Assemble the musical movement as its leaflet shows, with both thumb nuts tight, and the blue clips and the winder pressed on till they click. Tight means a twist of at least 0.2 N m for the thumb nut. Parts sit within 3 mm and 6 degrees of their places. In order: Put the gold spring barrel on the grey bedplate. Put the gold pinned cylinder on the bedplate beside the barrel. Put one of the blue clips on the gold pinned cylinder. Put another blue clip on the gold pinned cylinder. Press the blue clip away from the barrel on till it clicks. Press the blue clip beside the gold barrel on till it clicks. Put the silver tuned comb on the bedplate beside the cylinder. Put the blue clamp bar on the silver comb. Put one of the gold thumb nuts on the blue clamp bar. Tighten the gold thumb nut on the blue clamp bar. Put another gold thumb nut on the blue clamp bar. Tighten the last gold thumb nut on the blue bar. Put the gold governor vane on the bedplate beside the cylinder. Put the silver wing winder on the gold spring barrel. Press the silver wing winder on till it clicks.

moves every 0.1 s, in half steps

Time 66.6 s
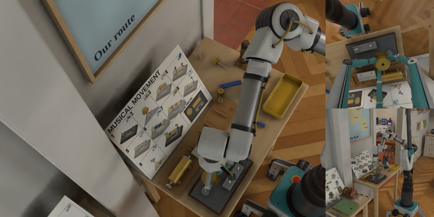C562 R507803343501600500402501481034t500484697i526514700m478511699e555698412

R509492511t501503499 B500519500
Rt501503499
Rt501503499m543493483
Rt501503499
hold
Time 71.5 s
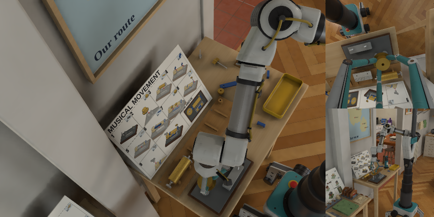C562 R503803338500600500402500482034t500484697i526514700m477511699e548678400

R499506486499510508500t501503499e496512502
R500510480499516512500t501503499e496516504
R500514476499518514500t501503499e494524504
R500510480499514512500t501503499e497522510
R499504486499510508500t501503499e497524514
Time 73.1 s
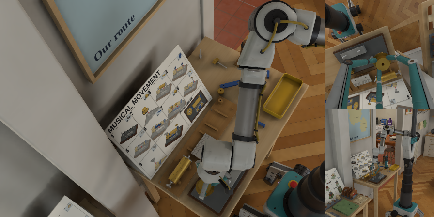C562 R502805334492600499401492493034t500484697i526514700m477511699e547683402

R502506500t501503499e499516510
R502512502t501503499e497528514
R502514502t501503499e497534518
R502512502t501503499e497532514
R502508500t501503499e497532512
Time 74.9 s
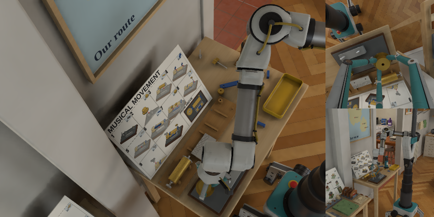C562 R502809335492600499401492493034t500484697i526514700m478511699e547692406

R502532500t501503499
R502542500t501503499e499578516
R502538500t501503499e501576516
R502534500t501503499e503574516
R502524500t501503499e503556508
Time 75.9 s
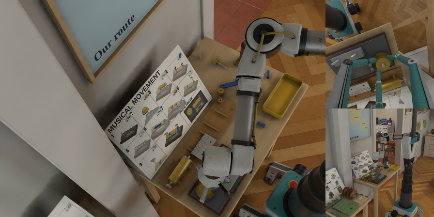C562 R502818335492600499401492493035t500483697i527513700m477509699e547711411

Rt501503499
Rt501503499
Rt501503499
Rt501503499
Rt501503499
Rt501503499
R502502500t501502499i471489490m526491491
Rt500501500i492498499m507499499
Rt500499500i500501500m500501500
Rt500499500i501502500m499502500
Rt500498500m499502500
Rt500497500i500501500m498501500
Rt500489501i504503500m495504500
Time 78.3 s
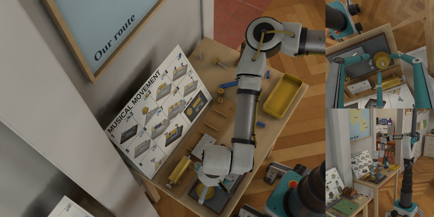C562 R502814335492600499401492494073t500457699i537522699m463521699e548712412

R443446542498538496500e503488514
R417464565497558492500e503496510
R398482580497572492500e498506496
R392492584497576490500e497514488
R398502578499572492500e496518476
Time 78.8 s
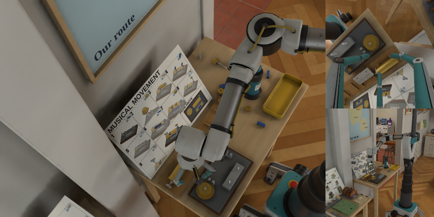C562 R486807347497600500405497531075t500456699i538522699m462522699e548711414

R413512567500562494500e491524467
R441526543500542498500e494526470
R470534524500524500500
R490530507
R498518502
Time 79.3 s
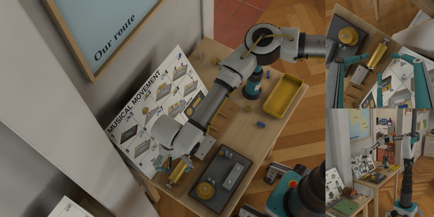C562 R475812356500600499418500557075t500456699i538522699m462522699e547716409

hold
hold
hold
hold
hold
R502512496
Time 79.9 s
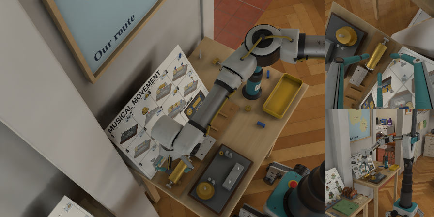C562 R474813357500600500418500558075t500456699i538522699m462522699e547717409

R504528494
R503544492502500498500
R503550492
R502544494
R502534496
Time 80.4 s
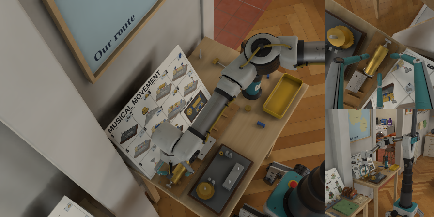C562 R475822355501600500418500558075t500456699i538522699m462522699e547722405

R502520500
hold
hold
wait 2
Rt500505500i495497500m505497500
Rt500511500i491494500m510495500
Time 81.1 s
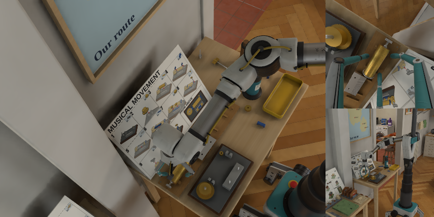C562 R475824356501600500418500558073t500457699i537522699m463521699e548724404

Rt500512500i490494500m510494500
Rt500512500i490494500m510494500
Rt500498500i490494500m499500500
Ri490493500
Rt500504499i499498499m503497499
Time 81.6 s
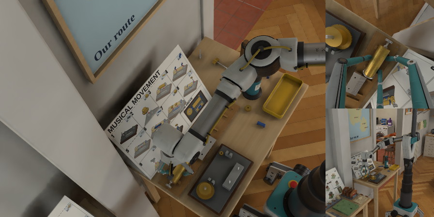C562 R475824355500600500418500558049t500465700i522514699m473517699e548723404

Rt500512498i496497497m512492497
Rt500517496i490494495m519488495
Rt500518496i487492495m517490495
Rt500518496i488490496m511491497
Rt500518496i493490498m505491498
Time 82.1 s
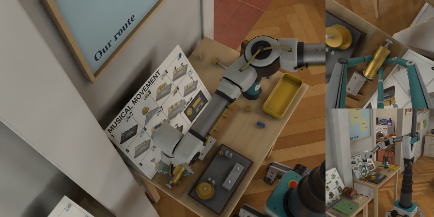C562 R475824355501600500418500558031t500468699i513512696m488512696e548724404

Ri493491497m507492497
hold
hold
R500480502
R502462502e499474514
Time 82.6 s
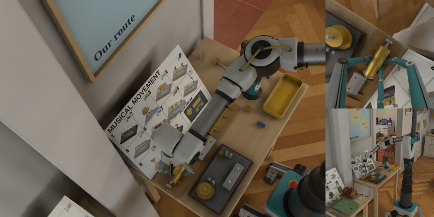C562 R475823355501600500418500558030t500469699i512512696m489512696e548723405

R514438501e500458530
R534426499e503448546
R574434498e513450571
R612450499e523458589
R641468501m505490497e534466600
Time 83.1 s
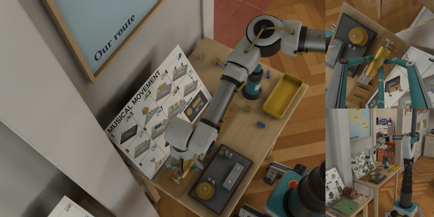C562 R487812355500600501418499558030t500469699i512512696m489512696e549714415

R650478501e537474593
R643488501e534482578
R626502498e528494558
R586520499
R548534498
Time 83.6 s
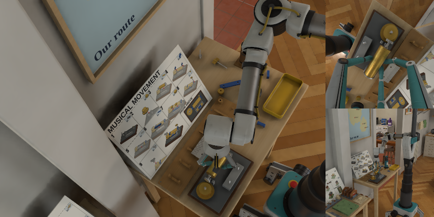C562 R511812356499600500418499558030t500469699i511512696m489512696e556711431

R518532497
hold
R500506496500500498500
hold
hold
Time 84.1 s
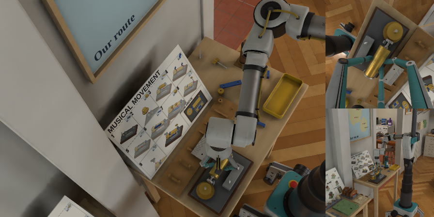C562 R513815356501600500418500558030t500469699i511512696m489512696e556714431

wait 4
R500498496
Ri495489497
hold
hold
R502504496i494491497
R502510496502498500500
R502516496
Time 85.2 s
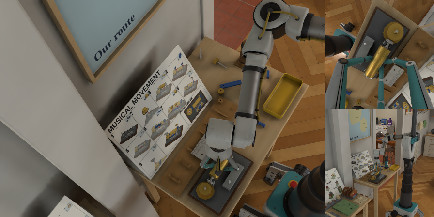C562 R513817355501600501418500557030t500469699i511513696m489512696e556714430

R500514496
R500514496
R500512498
hold
R500504498
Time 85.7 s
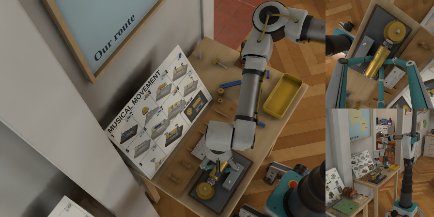C562 R512820355501600501418500557030t500469699i511513696m489512696e556716429

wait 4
R502500498
hold
hold
Rt500508499i497495499m503495499
Rt500499500i500499500m500499500
Ri501500500m499500500
Rt500499500i502500500m498500500
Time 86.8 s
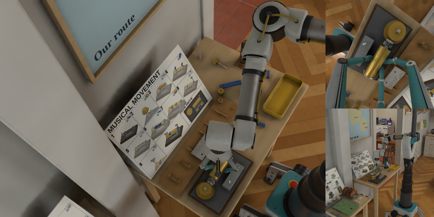C562 R512820355501600501418500557032t500468699i512514696m489513696e556716429

Rt500498500i502501500m498501500
R500500496t500497500i503501500m497501500
Rt500491500i516506502m484506502
Rt500493500i518505502m481506502
Rt500497500m485504502
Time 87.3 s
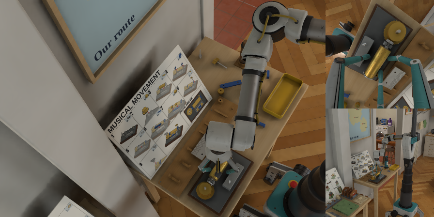C562 R512820355501600501418500557060t500459699i529519698m471519698e556716429

Rt500502500i506501501m493501501
Rm497500501
hold
Ri501499501
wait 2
R502480498t500502500i496498499m503498500
R502460500500498500500t500510499i487493497m512492498
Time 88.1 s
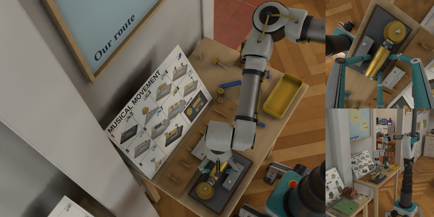C562 R512819355501600501418500557060t500463699i531518699m469518699e556716429

R507432512500484500500t500503500i496498499m504498500e506452520
R512416527500466498500t500498501i504502501m496502501
R522416554500434498500
R532430580500408498500
R539440595500388498500t500499500
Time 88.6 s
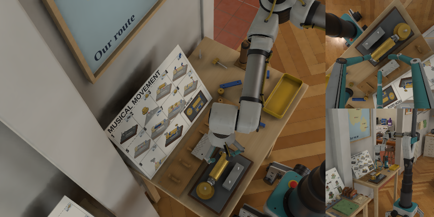C562 R516804365501600501403501523061t500463700i532518700m468519700e560705437

R544446601498380498500e567444585
R544446603498376498500e574444583
R544448603500376498500e578444578
R544448603500376500500e584448574
R542448601500376500500
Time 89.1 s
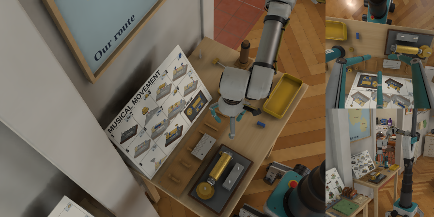C562 R525793386500600500419500441061t500463700i532518700m468519700e575694455

R542448601500376498500
R542448601500376498500
R546448605502376500500
R552452608502376502500e617474559
R561454614502376504500e633476558
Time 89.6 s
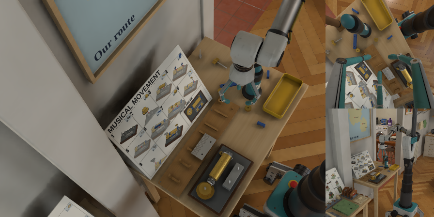C562 R534784408499600500493500400061t500463700i532518700m468519700e596687468

R569460617504376504500e649482557
R578464622504380506500e662494550
R584470624507384508500e676506543
R590476626509390509500e687516532
R596484623511396511500e696528519
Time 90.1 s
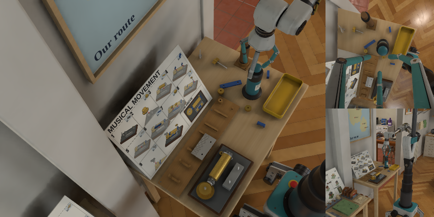C562 R550777434493600500568505427061t500463700i532518700m468519700e629686478

R597498621513400513500e697536503
R597516615515406513500
R586552598515418513500
R570588577513432511500
R548622545511454509500
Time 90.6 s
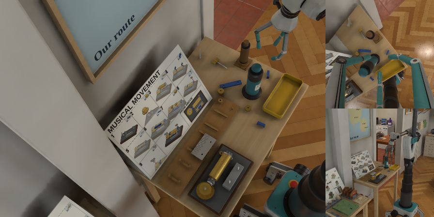C562 R567786455483599502596517477061t500463700i532518700m468519700e664696477

R525640518509474507500
R512642499506488506500
R507634491504494504500e488548503
R503608492e492542503
R504582494e496538500
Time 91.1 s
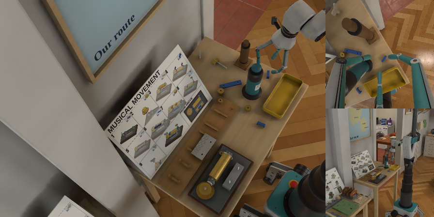C562 R570813456480598503597520486061t500463700i532518700m468519700e666707476

R502548496
R502524496500500502500
hold
hold
R500498498
hold
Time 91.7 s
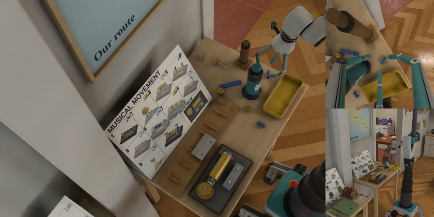C562 R570818456480598503597521487061t500463700i532518700m468519700e665710476

hold
R496512496500502500500t500505500i495498500m505497500
R494526496
R494542496t500501500i499500500m501500500
R496548496500502500500t500506499i494496499m506496499
R498544496t500502500i499499500m501499500
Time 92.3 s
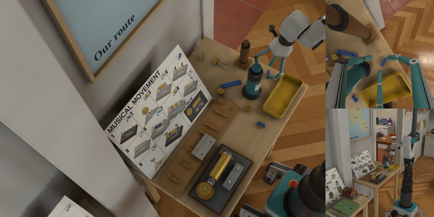C562 R569823456480598503597521485052t500467700i528516699m472516700e662713477

R500534496
R500520498
hold
hold
hold
Rt500492500i495497500m506497500
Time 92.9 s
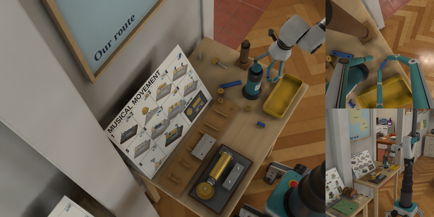C562 R569828456480598503597521485049t500469700i527515700m473515700e661715477

Rt500490501
Rt500490501i495497500m506497500
Rt500490501i495497500m506497500
Rt500490501i495497500m505497500
Rt500490500i494497499m506497499
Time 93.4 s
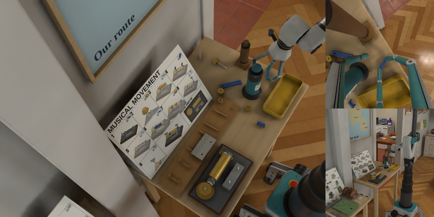C562 R569828456480598503597521485051t500452701i521511700m479511700e661715477

Rt500490500i493498499m508497498
Rt500489500i491498499m510498498
Rt500490499i490499498m511499497
Rt500492499i489500497
Rt500493498i488501497m512501497
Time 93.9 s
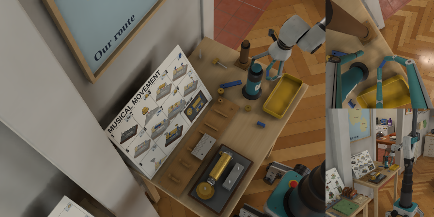C562 R569828456480598503597521485060t500437701i521511701m480510700e661715477

hold
hold
R500480496
R500458498
R500422500500498500500
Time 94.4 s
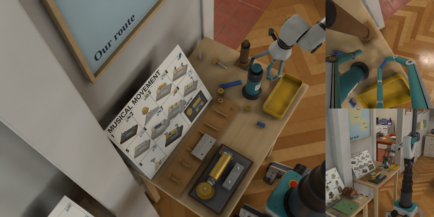C562 R569826456480598503597521485064t500431699i521513700m480512700e662714477

R500394502500496498500
R500366502500494496500
R500350502500492496500e532440494
R498340502502492494500e528438494
R494338496502490494500
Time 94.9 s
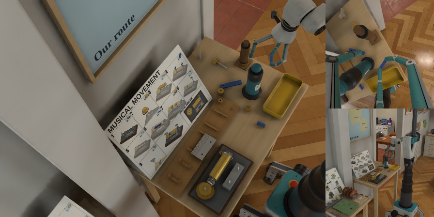C562 R569800457481598503597519489064t500431699i521513700m480512700e668704476

R476346474502484494500
R456362449499478492500
R432400417499470492500
R414438394499466492500e367446518
R404476377500462494500e349458514
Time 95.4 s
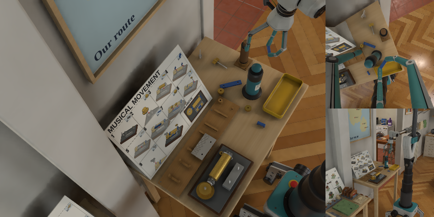C562 R560776447485599500599515504064t500431699i521513700m480512700e655693478

R400496371500462494500e334466503
R404508367498462496500e337480492
R405514365498464498500e342490484
R411520362498464500500e348498473
R417526360498464500500
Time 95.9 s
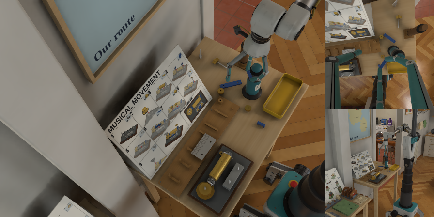C562 R540777420488599496595512530064t500431699i521513700m480512700e620687477

R423532357496464500500
R427536355496466502500
R433542355496466504500
R439544354496466504500e377538435
R441548354496466506500e382538427
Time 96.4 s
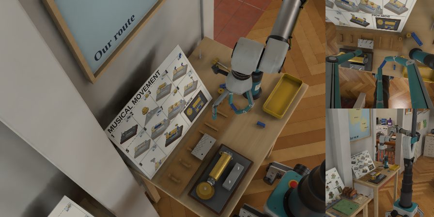C562 R525785392489599492584513552064t500431699i521513700m480512700e590693465

R443548354496468506500e388540420
R443548354494468506500
R445548354494468506500
R443550354496468506500
R443550356496468506500
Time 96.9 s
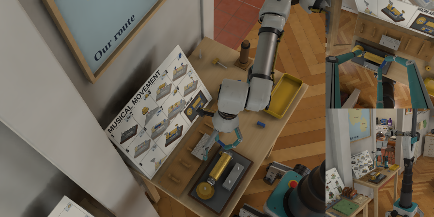C562 R513795362489598487570517569064t500431699i521513700m480512700e567701447

R447552364496470506500
R455556381496474506500
R470558416
R482556453498490504500
R495540482
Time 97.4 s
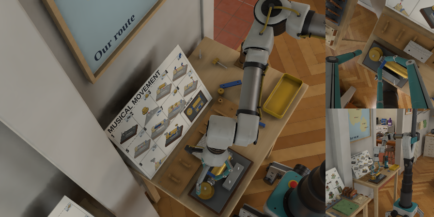C562 R504807340489598483557520579064t500431699i521513700m480512700e555711430

R500524494e498512494
R502508498
hold
hold
hold
hold
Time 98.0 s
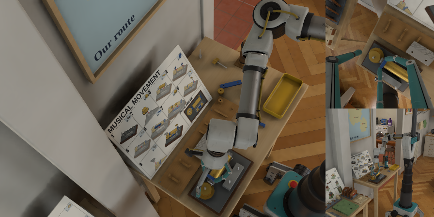C562 R504810340488598483556521580064t500431699i521513700m480512700e555712429

R502510496502500500500
R502520494504500498500
R501526492
R500522494
R500514496
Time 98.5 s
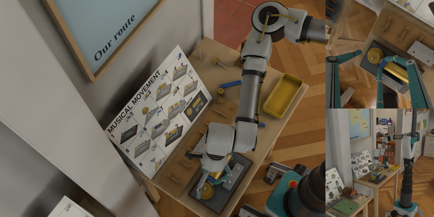C562 R504814339489598484557519580064t500431699i521513700m480512700e554714427

hold
hold
hold
hold
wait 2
R500504498
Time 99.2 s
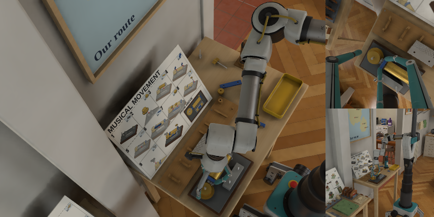C562 R504814339489598484557519580064t500431699i520513700m480512700e554715427

R500508498
R500510498
hold
hold
hold
Ri505503500m495503500
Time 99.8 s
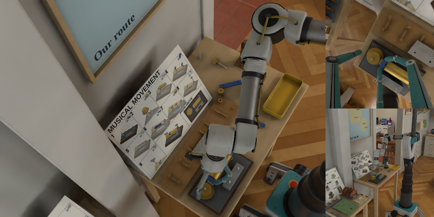C562 R504815339489598484557519580064t500431699i520513700m480512700e554716427

hold
Ri505503500m495503500
Ri505503500m495503500
R502498496i503501500m497501500
Ri501500500m499500500
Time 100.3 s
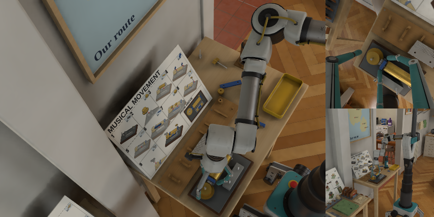C562 R504816339489598484557519580076t500431699i527517700m473516700e554716427

hold
hold
Ri500499499
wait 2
R502478498t500507500
R504460502502504500500t500513500
R515446517502526496500t500513500
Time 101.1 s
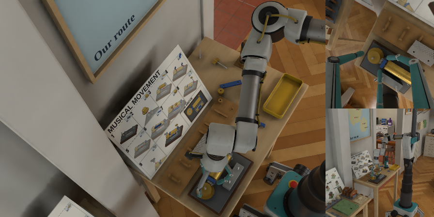C562 R504812340489598485558519580068t500441699i527516699m473516700e554714427

R533448534501552490500t500513500
R552464556501584482500t500513500
R568484571502606480500t500513500
R574498581504620478500t500512500e539502561
R578504582504626480500t500512500
